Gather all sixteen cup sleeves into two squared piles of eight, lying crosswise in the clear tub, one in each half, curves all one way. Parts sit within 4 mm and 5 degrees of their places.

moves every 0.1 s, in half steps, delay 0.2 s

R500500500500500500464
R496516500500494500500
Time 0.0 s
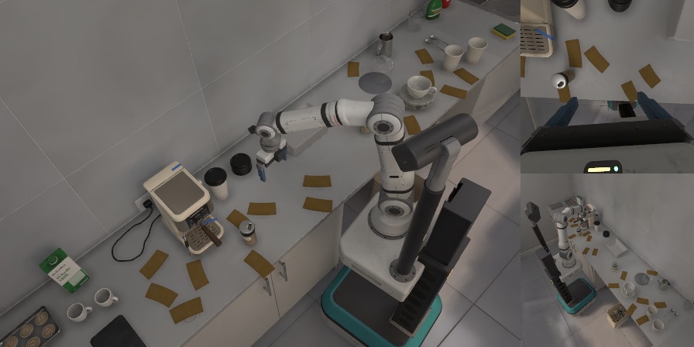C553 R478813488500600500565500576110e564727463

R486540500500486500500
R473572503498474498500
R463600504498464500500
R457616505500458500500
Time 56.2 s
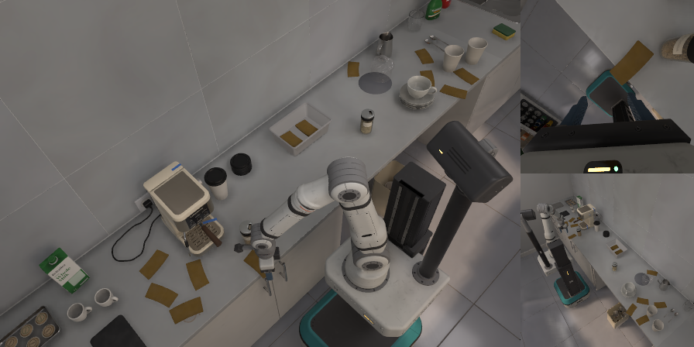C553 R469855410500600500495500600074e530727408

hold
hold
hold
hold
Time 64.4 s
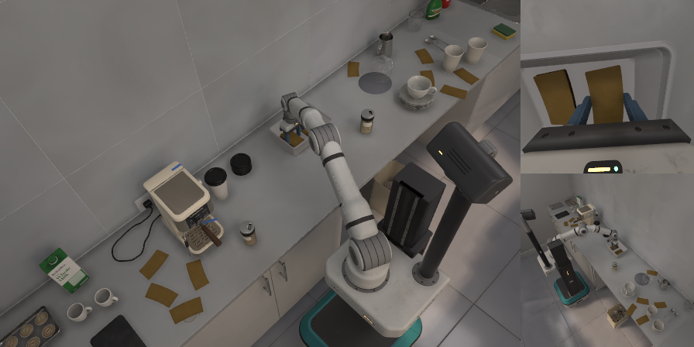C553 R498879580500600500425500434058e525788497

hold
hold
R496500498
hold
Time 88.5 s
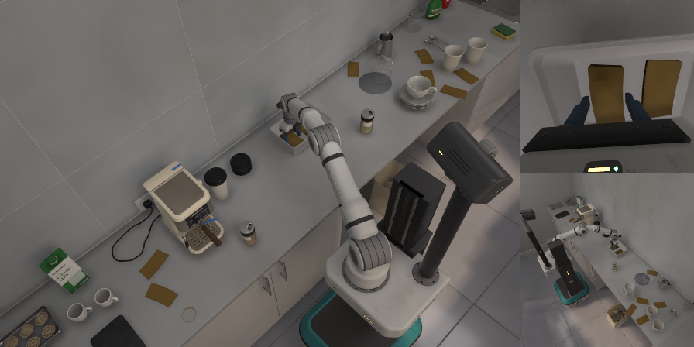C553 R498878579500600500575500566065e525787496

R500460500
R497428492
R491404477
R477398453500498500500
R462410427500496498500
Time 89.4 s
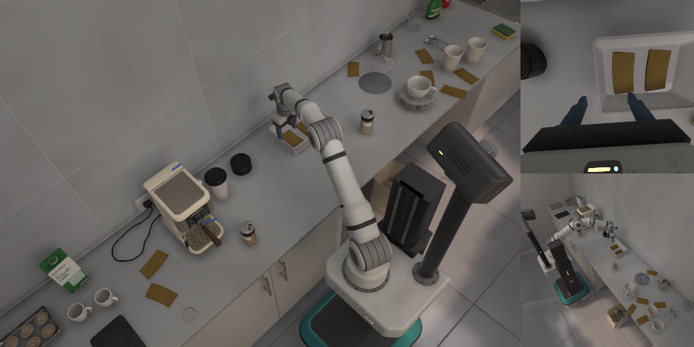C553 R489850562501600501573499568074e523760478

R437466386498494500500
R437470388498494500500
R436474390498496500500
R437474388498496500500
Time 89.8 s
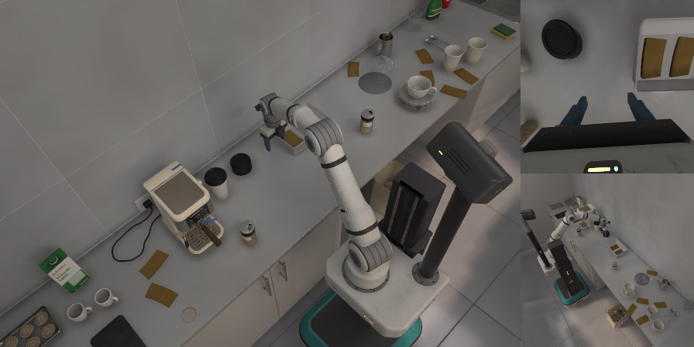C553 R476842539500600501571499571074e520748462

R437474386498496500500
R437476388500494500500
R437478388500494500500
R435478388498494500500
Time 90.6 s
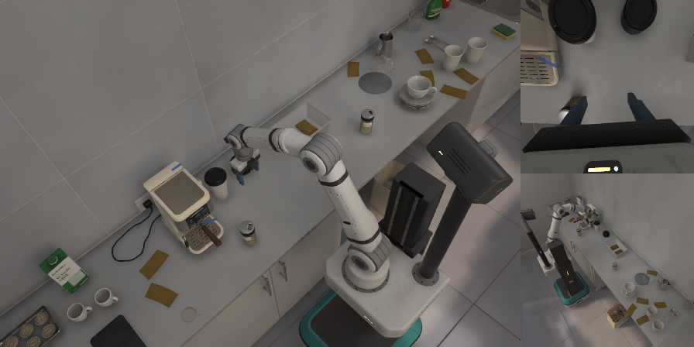C553 R450833491501600501566499575074e516736436

R433486387498496500500
R432490389498496500500
R430492389498494500500
R428496389498494500500
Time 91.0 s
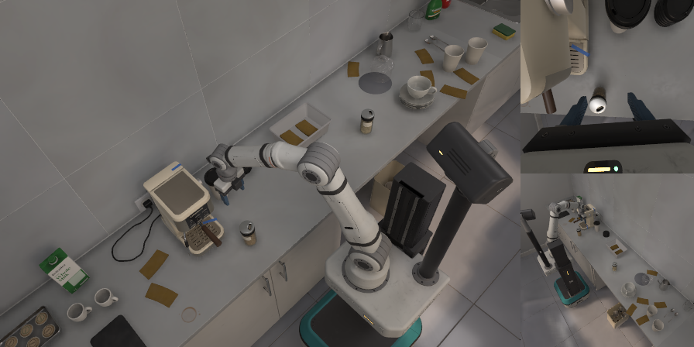C553 R436829467501600501563499578074e512735427

R426504391500494502500
R424510394500494502500
R421516398498494500500
R419524402498494500500
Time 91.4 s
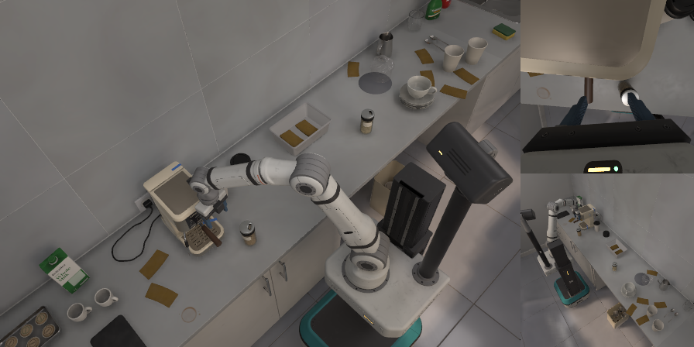C553 R422829443500600501560499580074e504738420

R414536407500494502500
R411546415500492502500
R408558427498492500500
R406568439498492500500
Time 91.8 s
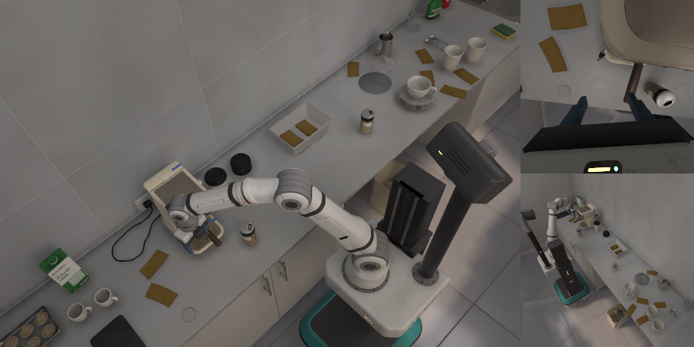C553 R405835423501600501556499583074e489748413

R405576449500490502500
R405580455500488502500
R408582463500488502500
R409584469500488502500
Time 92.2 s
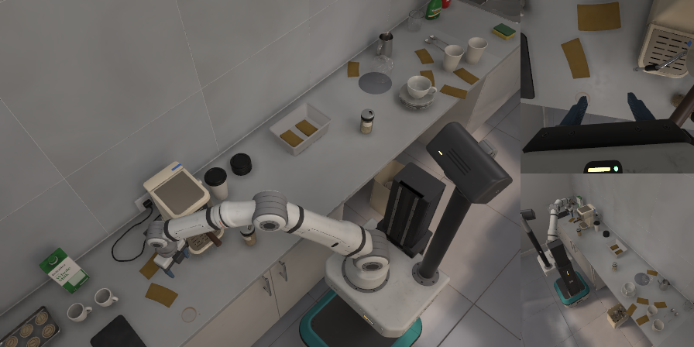C553 R385849409501600501550499587074e471767408

R422572479500490502500
R441556485500492502500
R463536492
R478520495498498502500
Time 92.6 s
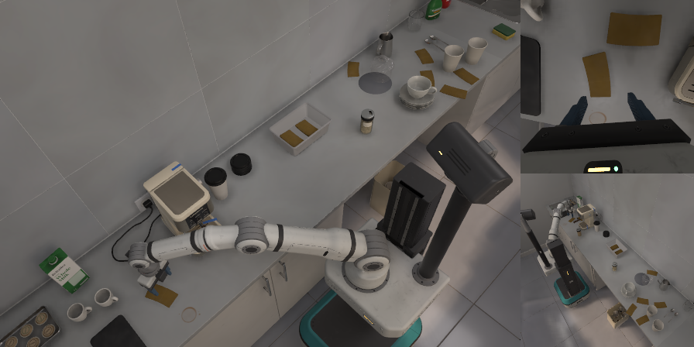C553 R368865403501600501543499590074e458794405

R488510499
hold
hold
hold
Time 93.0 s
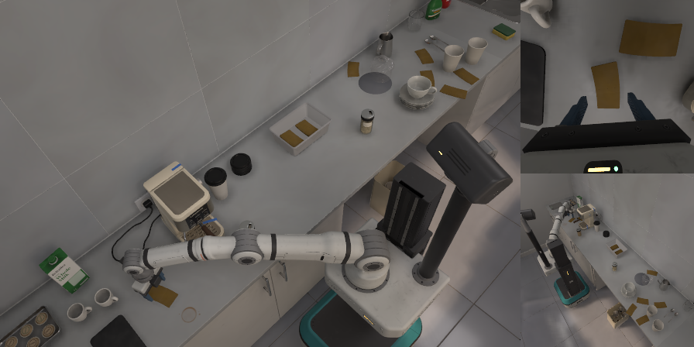C553 R364869402501600500542500591074e456802404

hold
R502522502502498500500
R504544502
R502554500
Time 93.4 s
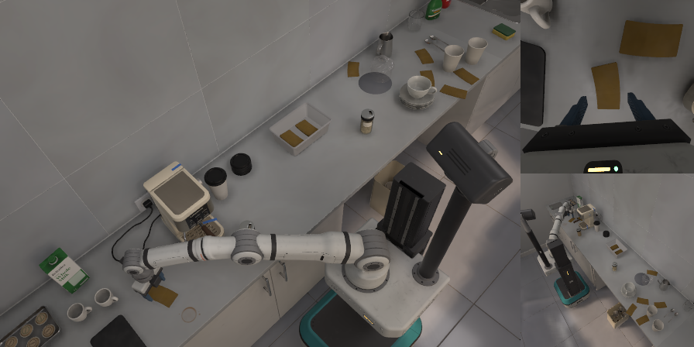C553 R364869402500600500542500591074e456802404

R500548500
R500538500
R502528500500500500460
R500516500500500502460
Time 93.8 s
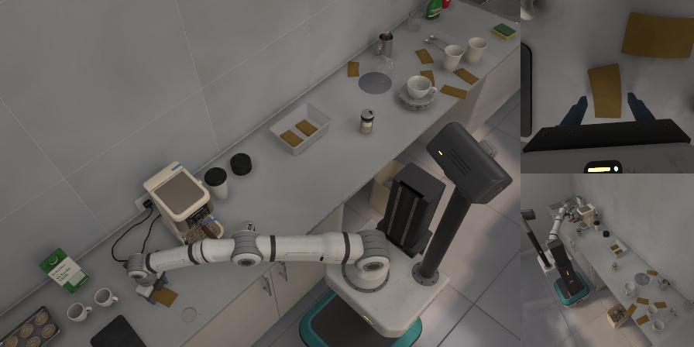C553 R364880402500600501541499591074e455805404

R500508500500500502460
R502504502500500500460
R500502502500500500490
R500502502500500498490
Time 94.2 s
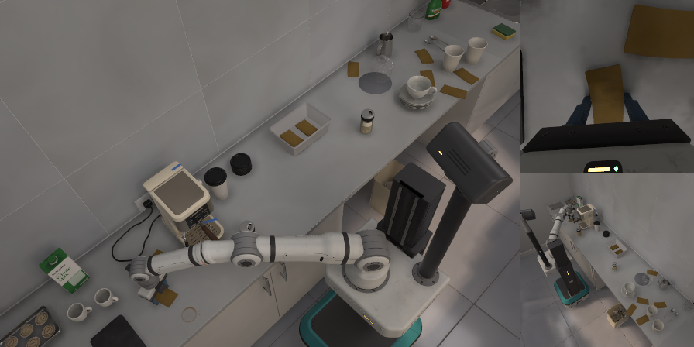C553 R364883402499600501541500591059e455805404

R500502502500500500490
R500502500500500500500
hold
hold
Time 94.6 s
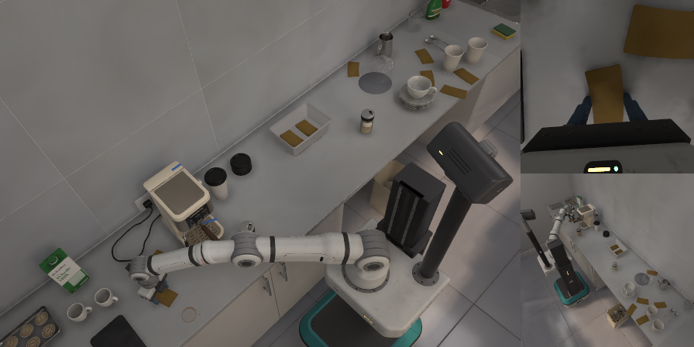C553 R364883402500600500541500591058e455806405

hold
R500474500
R504442502
R521408507500508500500
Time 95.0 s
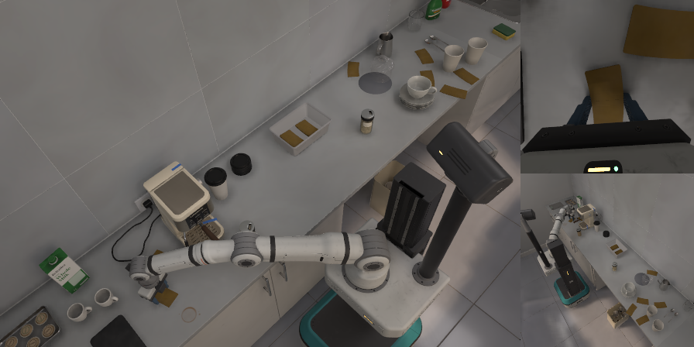C553 R364881402500600500541500591058e455805405

R545394511500520500500
R567390516500530500500
R584400520500536498500
R594410525500542498500
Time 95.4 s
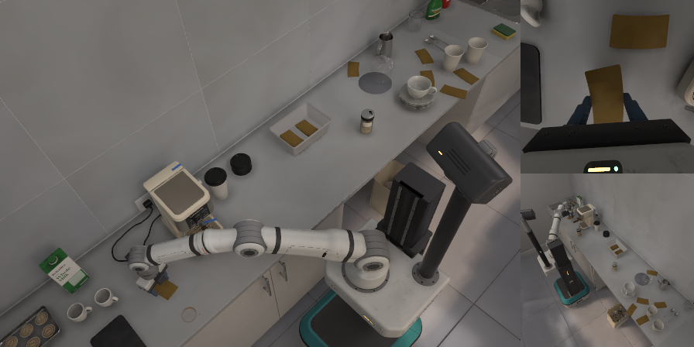C553 R372861404499600500552500585058e463781406

R599416530500546498500
R604422538500550498500
R606430545500552498500
R606442555500554498500
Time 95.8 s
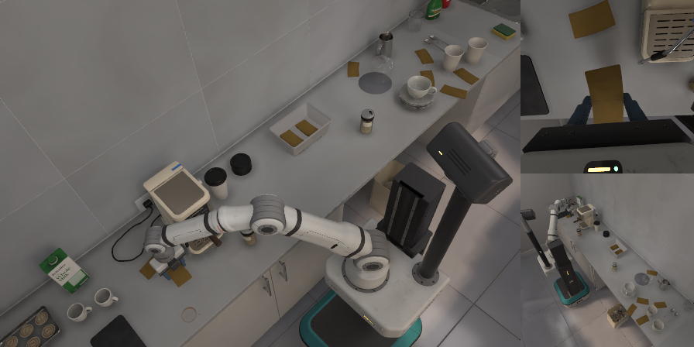C553 R393843411500600500577500564058e481755409

R605454565500556498500
R602470576500558498500
R597482586500560498500
R594492594500560498500
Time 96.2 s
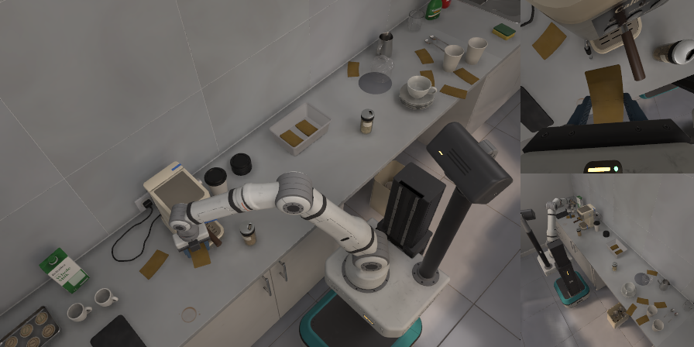C553 R414833424500600500596500528058e500740414

R589498599500560498500
R582504604500560498500
R576508608500560500500
R572510611502560500500
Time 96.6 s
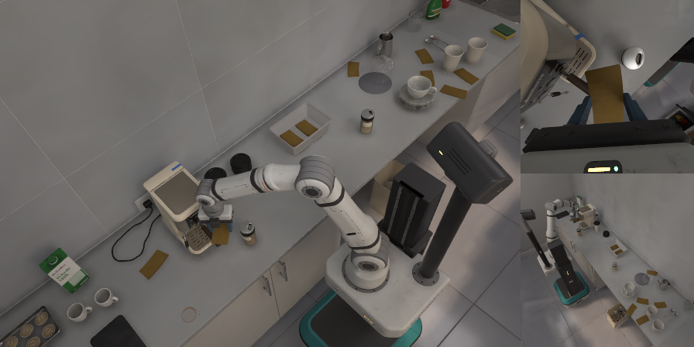C553 R433832445500600500599500485058e513734420

R567510615502560498500
R563510618502558498500
R558512622500558498500
R558512622500558498500
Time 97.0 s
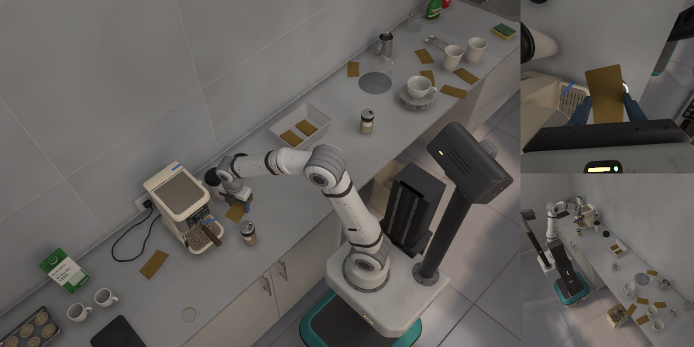C553 R447835468500600500583500445058e519733428

R556514621502560498500
R554514623502558500500
R552512623502558500500
R552514623502558498500
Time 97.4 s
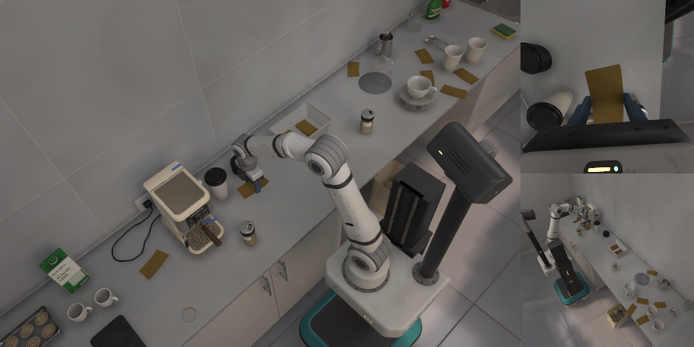C553 R459837494500600499553499415058e520735439

R552516623502558498500
R552516625500558500500
R554516625500558500500
R554518623502558498500
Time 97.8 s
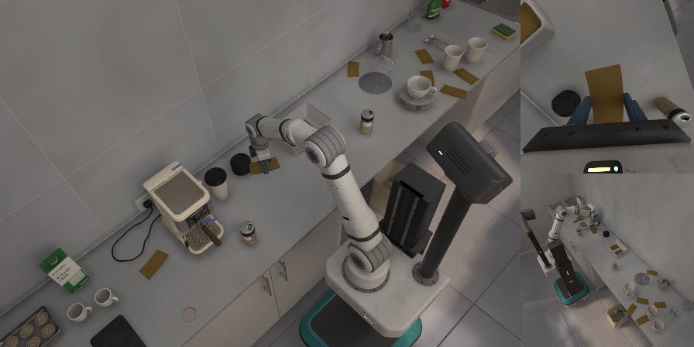C553 R470840519500600499513499401058e520741453

R552518623502558498500
R550522623502556500500
R552526623502556500500
R553532619502556498500
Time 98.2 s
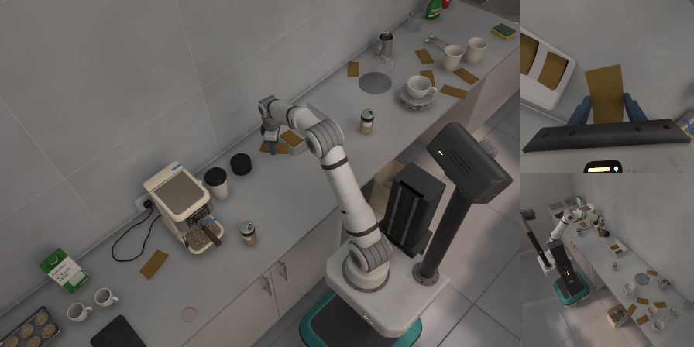C553 R481844545500600499471499404058e521752469

R551540615500554498500
R550556609500550500500
R547572598502544500500
R538590569502532500500
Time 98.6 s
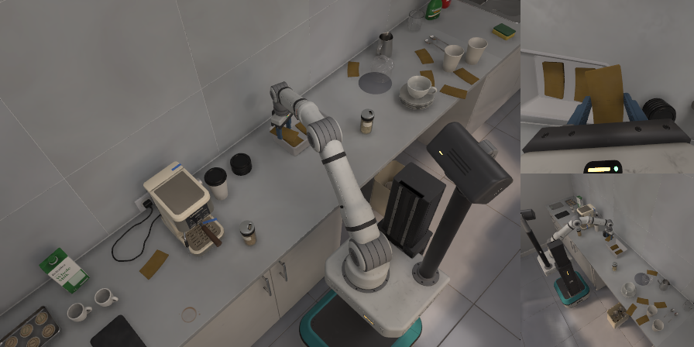C553 R492852569500600498436499423058e524769486

R525602541502518500500
R510590517
R504566504
R500540500
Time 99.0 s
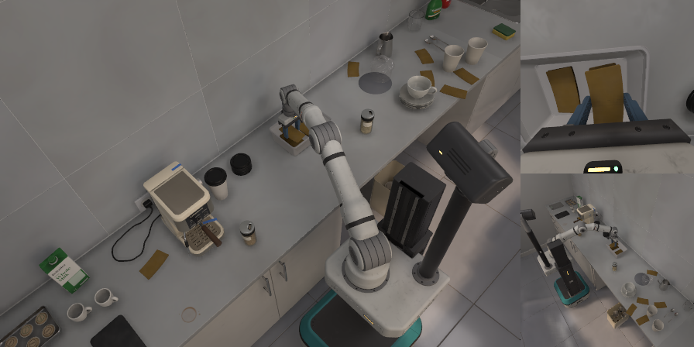C553 R498871580500600499425499434058e525785496

R500524498
R498510500
R498502500
hold
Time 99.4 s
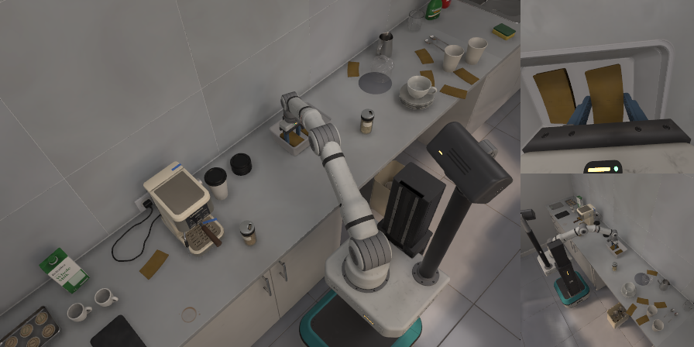C553 R498877580500600499425499434058e525787497

hold
R500500500500500500510
R500498500500500500507
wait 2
R500500498
hold
R500500500
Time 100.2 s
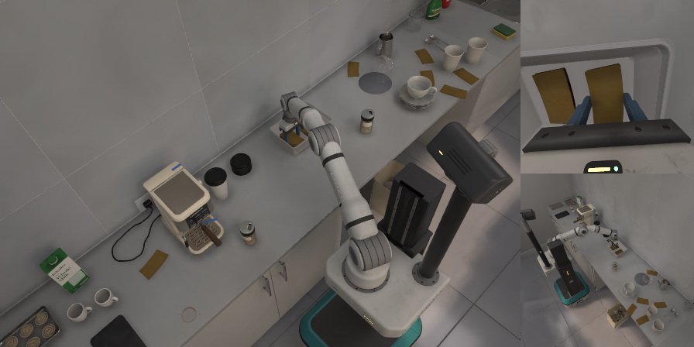C553 R498877580500600499425499434064e525787497

hold
R500486500500500500509
R500460500500500498500
R497430492502496498500
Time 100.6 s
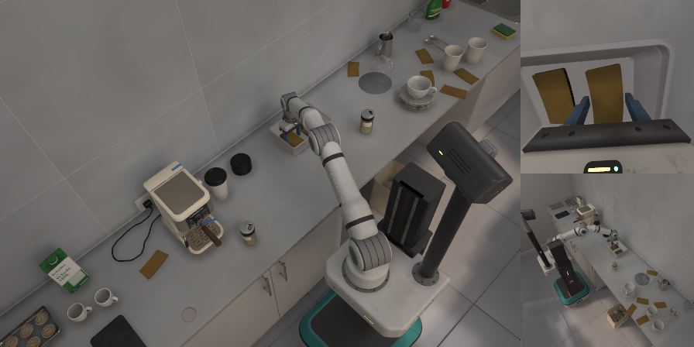C553 R498877580500600499425499434065e525787496

R493410475500490500500
R482404450500482500500
R469418422500474500500
R458436398500468500500
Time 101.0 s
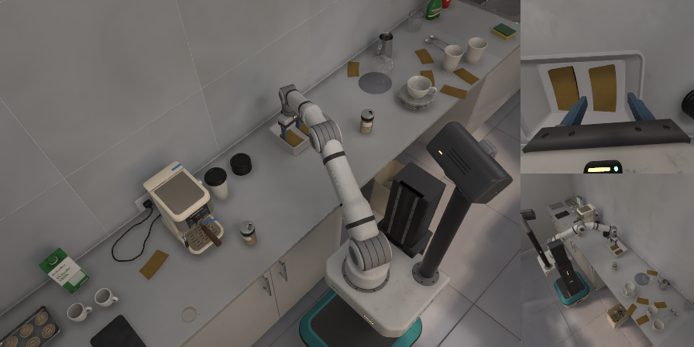C553 R496860574500600500430500429074e525775490

R455452388498466500500
R453462386498464500536
R449468385500464500500
R447472383500464500500
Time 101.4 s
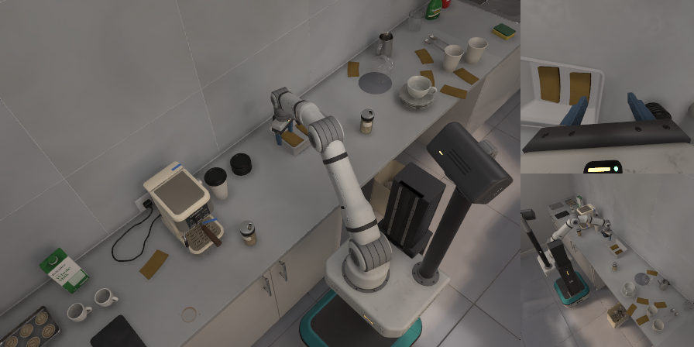C553 R487849552500600500449500414074e523755474

R447474381498466500500
R449478383498466500500
R449480383498466500500
R447480381498464500500
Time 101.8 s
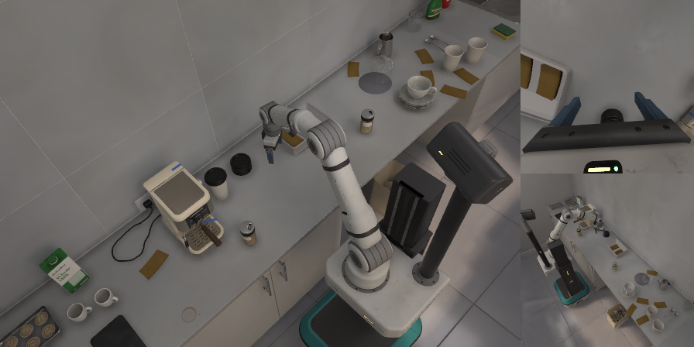C553 R477843527500600501473501404109e522743457

R447480383498464500500
R447482383498466500500
R447482383498466500500
R445482383498464500500
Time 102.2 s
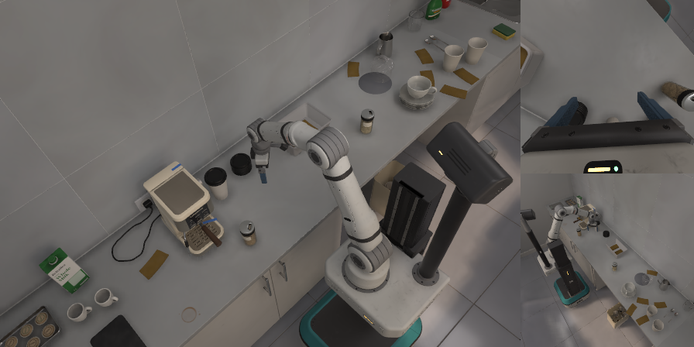C553 R466839502501600501498501400110e521736442

R443484383498464502500
R443484385498464502500
R443484385500466500500
R439486384500466500500
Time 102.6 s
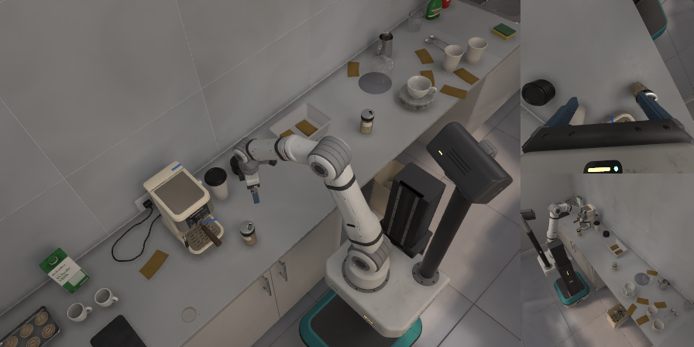C553 R455836477500600500524500403110e522732430

R437488386498464500500
R434490390498462500500
R430492391498462500500
R424496392498462502500
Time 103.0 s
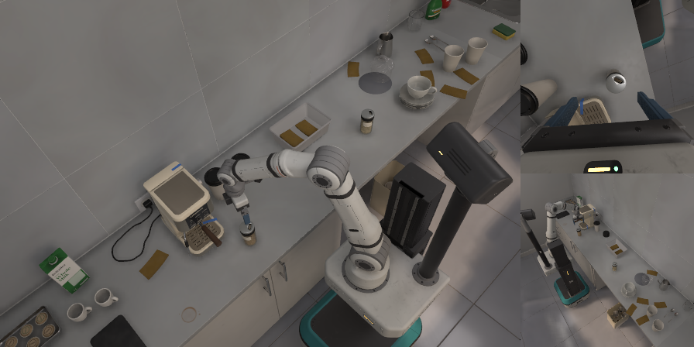C553 R443833453500600501549501413110e519732422

R417500398498464502500
R410508405498464500500
R404518412498464500500
R398530426500464500500
